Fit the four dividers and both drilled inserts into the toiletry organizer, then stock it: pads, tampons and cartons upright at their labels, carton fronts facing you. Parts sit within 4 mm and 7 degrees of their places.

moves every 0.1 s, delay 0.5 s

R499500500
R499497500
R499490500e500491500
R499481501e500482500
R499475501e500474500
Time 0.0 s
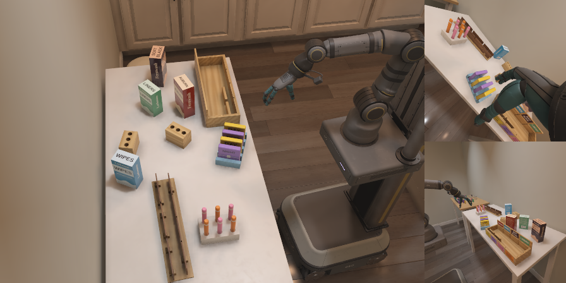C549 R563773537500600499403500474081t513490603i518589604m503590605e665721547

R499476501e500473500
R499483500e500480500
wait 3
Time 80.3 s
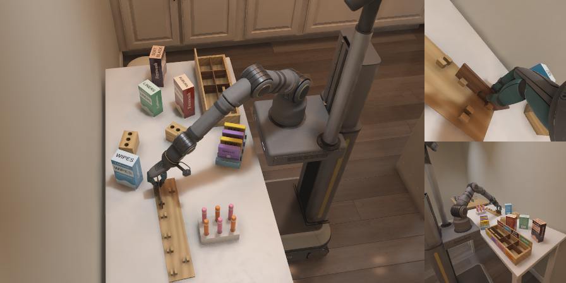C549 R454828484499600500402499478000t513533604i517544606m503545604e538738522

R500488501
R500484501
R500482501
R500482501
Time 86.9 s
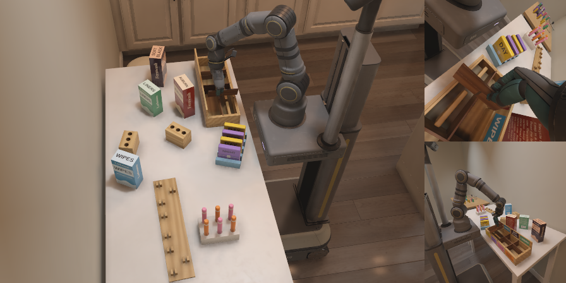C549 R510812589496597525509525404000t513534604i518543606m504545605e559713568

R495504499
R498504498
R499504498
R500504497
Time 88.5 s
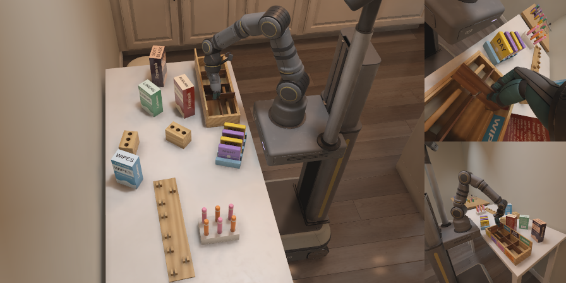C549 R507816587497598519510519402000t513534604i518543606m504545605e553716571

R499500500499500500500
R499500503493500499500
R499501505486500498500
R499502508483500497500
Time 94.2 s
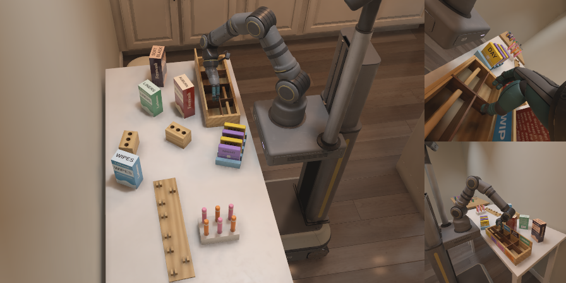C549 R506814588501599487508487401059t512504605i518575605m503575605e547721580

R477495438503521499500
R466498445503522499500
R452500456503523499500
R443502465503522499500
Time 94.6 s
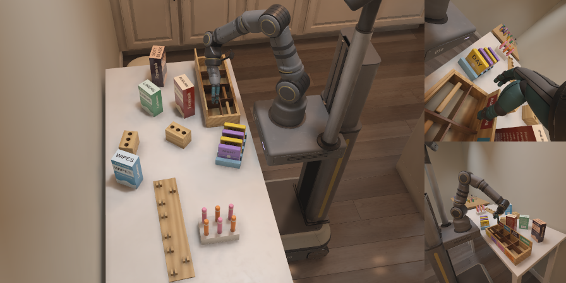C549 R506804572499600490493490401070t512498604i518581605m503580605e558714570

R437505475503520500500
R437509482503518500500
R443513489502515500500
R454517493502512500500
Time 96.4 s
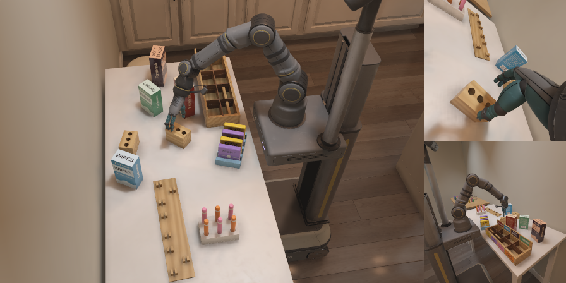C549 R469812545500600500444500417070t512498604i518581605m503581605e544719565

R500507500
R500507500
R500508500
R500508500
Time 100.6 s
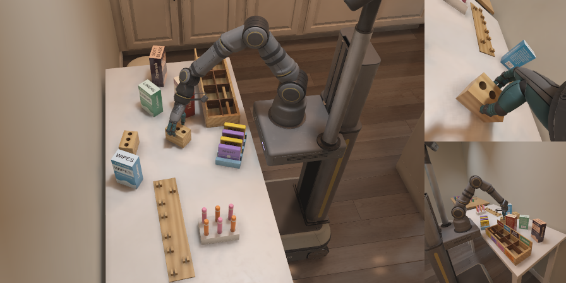C549 R469819545500600500444499417049t513508604i518569605m503569605e542720566

R551472536497514500500
R553480540497515500500
R553488545497516500500
R551493549497516500500
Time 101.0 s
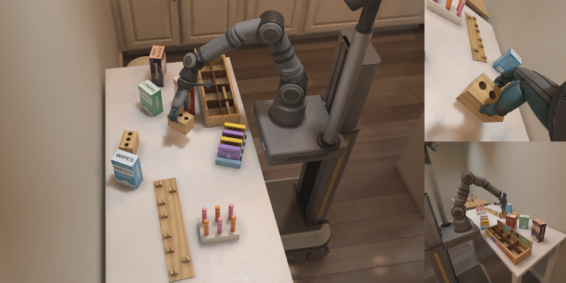C549 R475800549499600499440499420049t513508604i518569605m503569605e558713563

R546496553497517500500
R541498557497517500500
R534500561497518500500
R529501565497518500500
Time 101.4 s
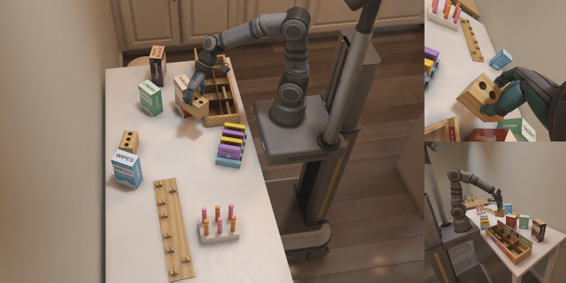C549 R492791560498600496428496431049t512508604i518569605m503569605e577710559

R522502568497518500500
R516503570498517501500
R511506570498516501500
R507510570498516501500
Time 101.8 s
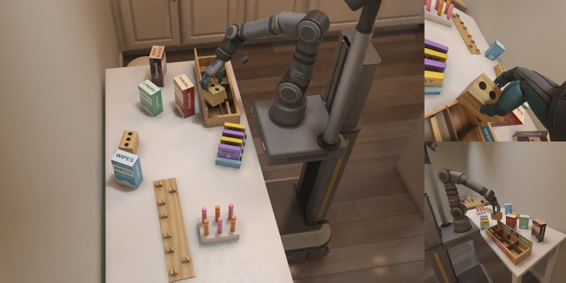C549 R506789577496600493416493446049t512508604i518569605m503569605e586710556

R504515567498515501500
R501520561499514501500
R499526549500511501500
R499529536500508501500
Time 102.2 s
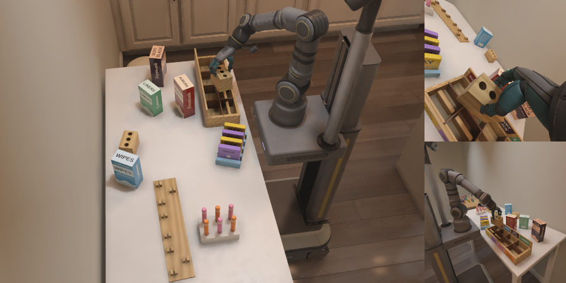C549 R514790599493599490407490464049t512508604i518569605m503569605e579710561

R499528521
R499523511500503500500
R500514504
hold
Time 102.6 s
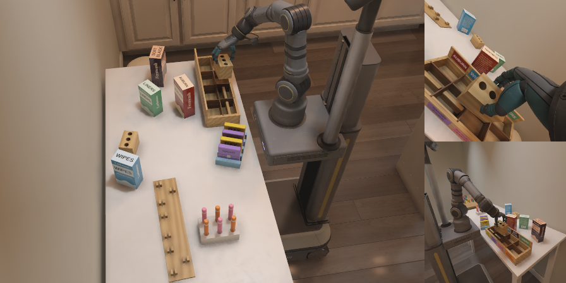C549 R515794618491599489403488478049t512508604i518569605m503569605e570711570

hold
hold
hold
Rm501487497
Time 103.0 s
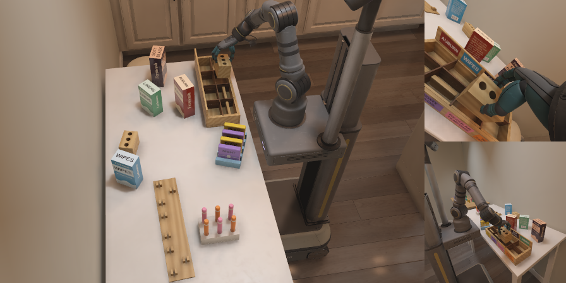C549 R515803628489599489402488485049t512508604i518569605m503569605e561715579

hold
hold
hold
R499500500t502537490
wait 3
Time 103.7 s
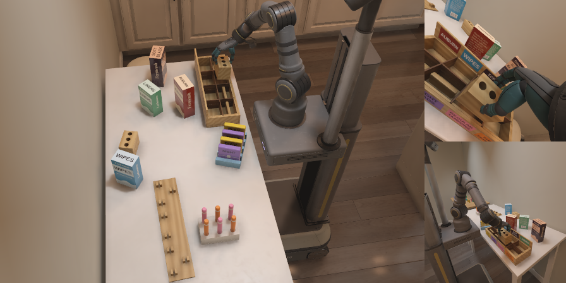C549 R515804628489599490402488486049t512508604i518569605m504569605e561715579

hold
R499500500
R498502500499502500500
R498503499498503500500
R499505499
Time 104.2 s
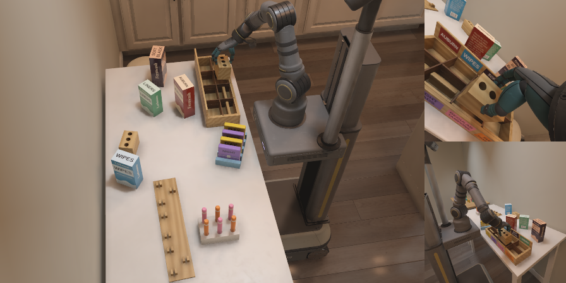C549 R515804628489599490402488486049t511508604i518569605m504569605e561715579

R499506499
R500506500
R500505501
R501504502
R501503502
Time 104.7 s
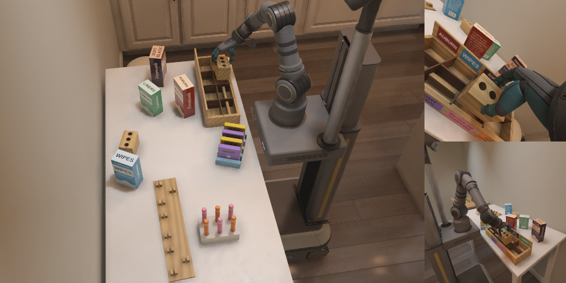C549 R514805628489599488401487488049t511508604i518569605m504569605e561715579

R501503502
R501504501
R500504501
R500505500
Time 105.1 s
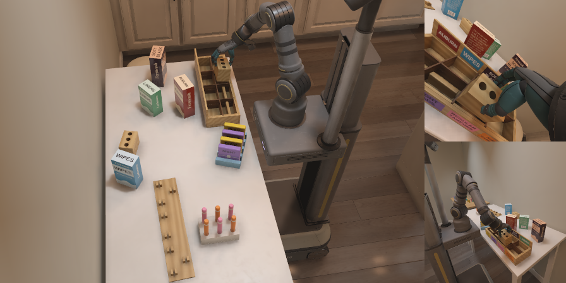C549 R515807628489599488401487489049t511508604i518569605m504569605e560716580

R499504500501500499500
R499504499502500498500
R498504498503500497500
R498505498503500497500
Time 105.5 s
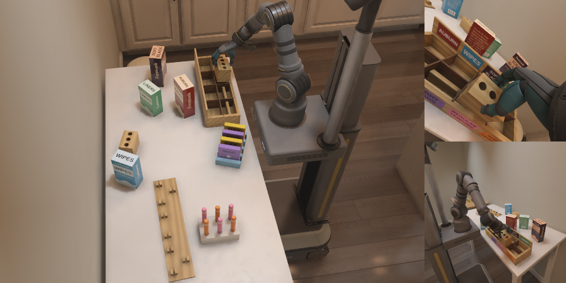C549 R515809628489599488401487489049t511508604i518569605m504570605e559716581

R497505497503500497500
R497505497503500496500
R497505497504500496500
R497505497504500496500
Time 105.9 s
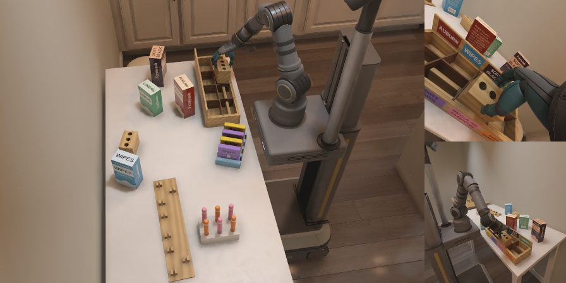C549 R515810628490599490401489489049t511508604i518569605m504570605e559717581

R497506497504500496500
R497506497503500496500
R497506498503500497500
R497506498503500497500
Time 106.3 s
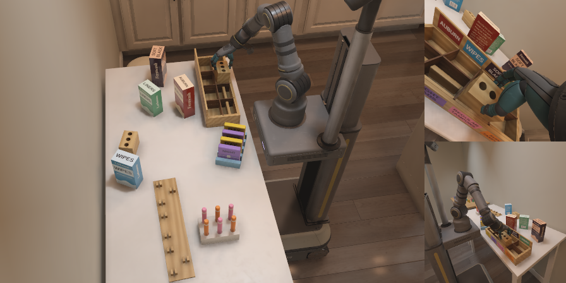C549 R514812627494600493401493488049t511508604i518569605m504570605e559716580

R498506499
R499507499
R500507500
R500507500
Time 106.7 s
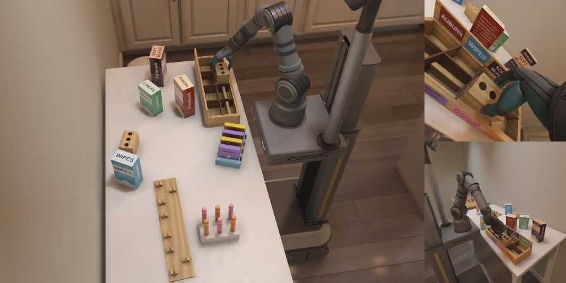C549 R513814627498600497401498489049t511508604i518569605m504570605e558716579

R499507500
R499507500
R499507499
R500507500
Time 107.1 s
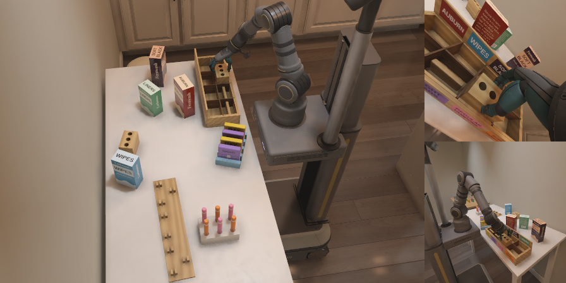C549 R513817626500600499401500488049t511508604i518569605m504570605e557716579

R500507500
R500505500
hold
hold
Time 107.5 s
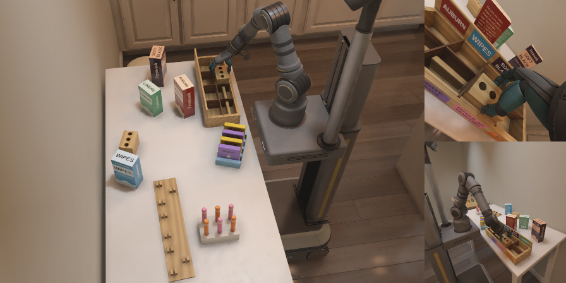C549 R513819626500600499401499488049t511508604i518569605m504570605e556717581

hold
R499500500t504528494i499481496m500490498
Rt501510500i500493500m500496500
Rt500499500i500501500m500501500
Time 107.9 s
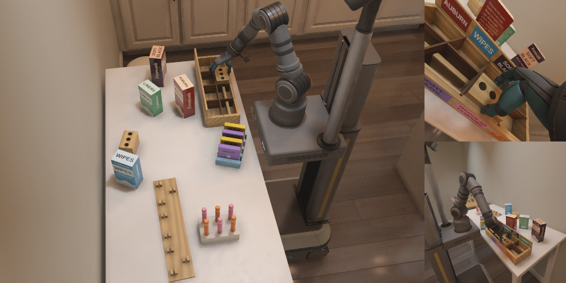C549 R513821626500600499401499488049t511508604i518569605m504570605e555718582

Ri500502500m500502500
Rt500499500i500502500m500502500
Rt500499500i500502500m500503500
Rt500495499i500505500m500505500
Rt501491500i500510500m500510500
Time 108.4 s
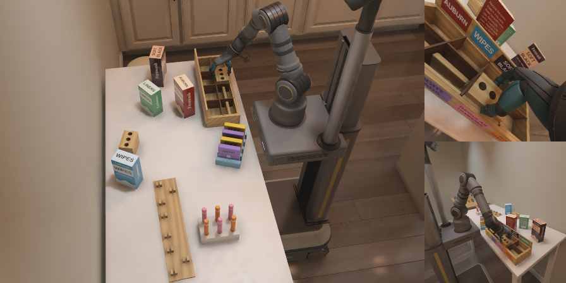C549 R513821626499600499401499488051t512506604i518569605m504570605e555718582

Rt501494500i500508500m500508500
Rt501498500i500504500m500503500
hold
hold
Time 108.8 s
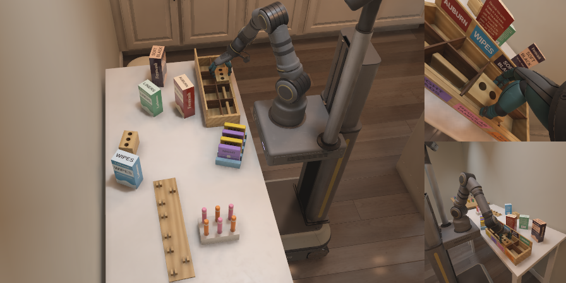C549 R513821626500600499401499488057t511503604i518572605m504574605e555718582

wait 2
R500487500i500501500m500501500
R499472499
R497453498
R494442494
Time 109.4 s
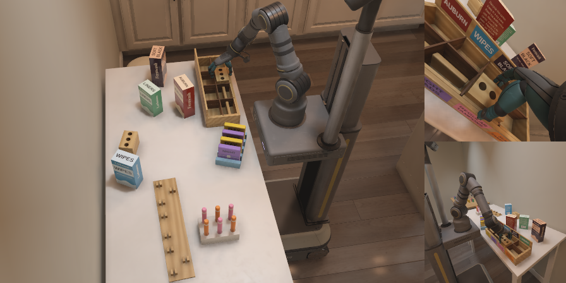C549 R513821626500600499401499488069t512498604i518580605m504580605e555718582

R487437487500501500500
R479438479500502500500
R469444470500503500500
R461453463500503500500
R456464457500503500500
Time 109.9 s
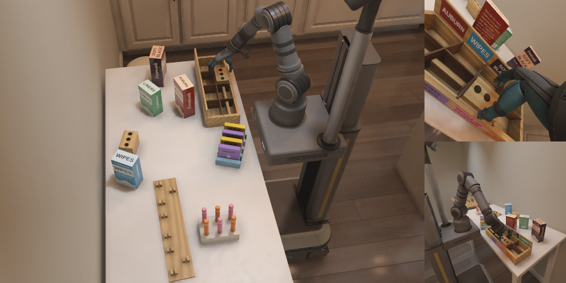C549 R513812626499600499401499488070t512499604i518581605m504580605e561714576

R452473453500503501500
R450481450500504501500
R448487449500504501500
R448492448500504500500
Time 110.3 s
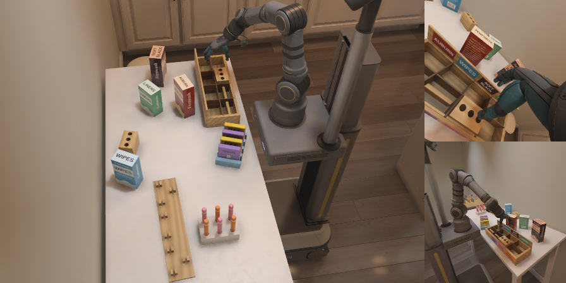C549 R506792619500600499400500490070t512499604i518581605m504580605e571710566

R447495448499504500500
R447497447499504501500
R448499447499504501500
R448499447500504501500
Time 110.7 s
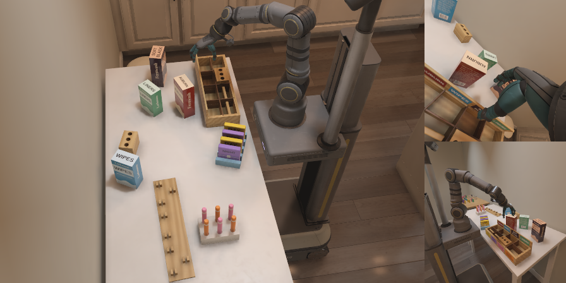C549 R491784604500600500400500494070t512499604i518581605m504580605e574710563

R448500448500504501500
R448500448500504501500
R448502448500504501500
R448504448500504501500
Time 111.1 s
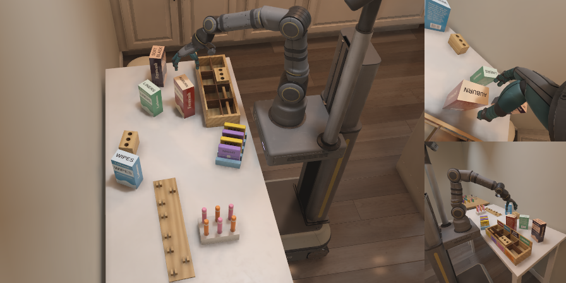C549 R474782587500600499400500499070t512499604i518581605m504580605e567710562

R448506448500504501500
R449510449499504501500
R450515450499504501500
R452523452499504500500
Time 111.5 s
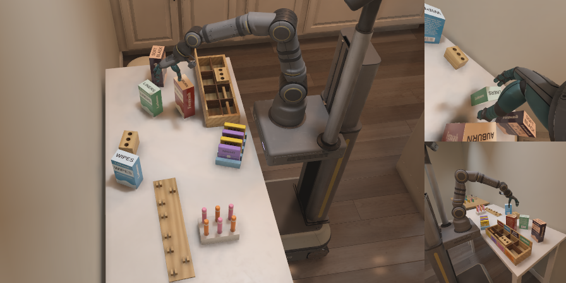C549 R457782570500600500400500503070t512499604i518581605m504580605e556713560

R455531455500503500500
R461540461500503501500
R468547469500502501500
R478549479
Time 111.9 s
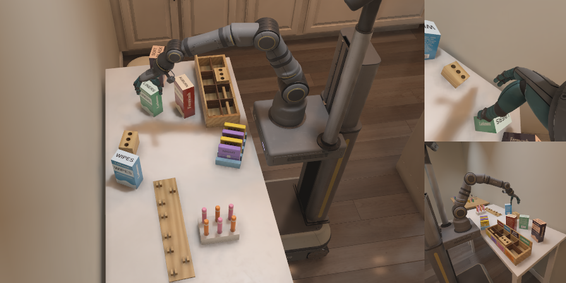C549 R440784553500600500400500507070t512499604i518581605m504580605e541721554

R487546488
R494538495
R497528498
R499517500500501500500
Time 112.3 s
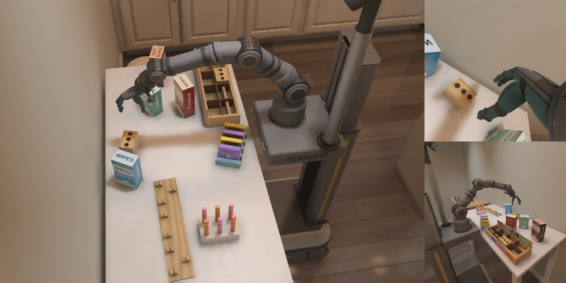C549 R426794538500600500401500511070t512499604i518581605m504580605e528734546

hold
hold
hold
hold
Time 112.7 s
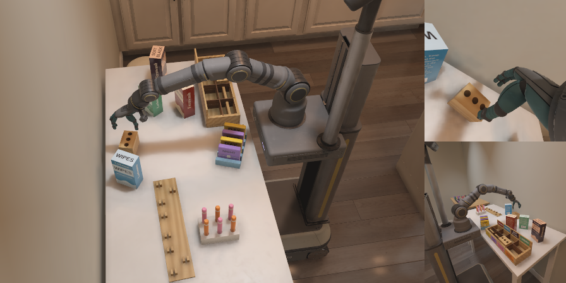C549 R421809534500600500401500512070t512499604i518581605m504580605e523742543

hold
hold
R501499501
hold
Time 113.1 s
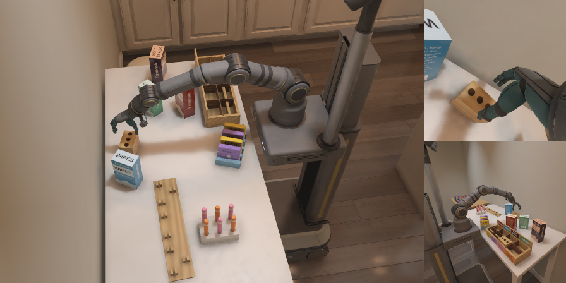C549 R421812534500600500401500513070t512499604i518581605m504580605e522743543

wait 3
R500502501
R500504501
R500507500
R500507500
R501507500
R501507500
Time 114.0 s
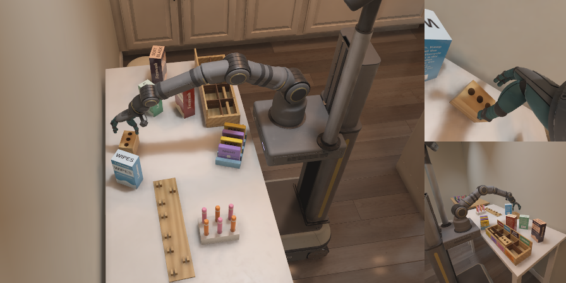C549 R421812534500600500401500513070t512499604i518581605m504580605e523743543

R501507501
R500507501
R500507501
R500507501
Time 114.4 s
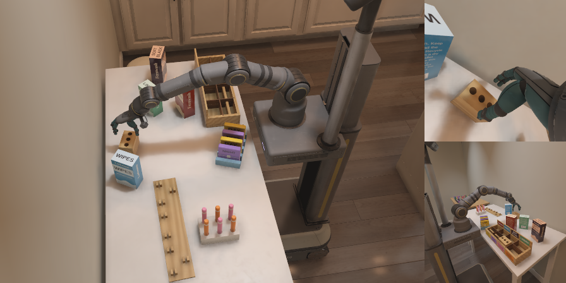C549 R421814533500600500401500513070t512499604i518581605m504580605e522744543

R500508500
R500508500
R500507500
R500507501
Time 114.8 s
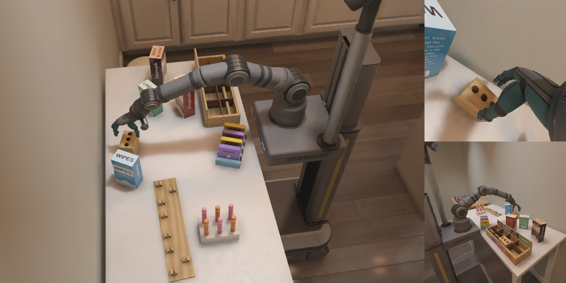C549 R422817534500600500401500513070t512499604i518581605m504580605e522745542

R500507501
R500507501
R500507501
R500506501
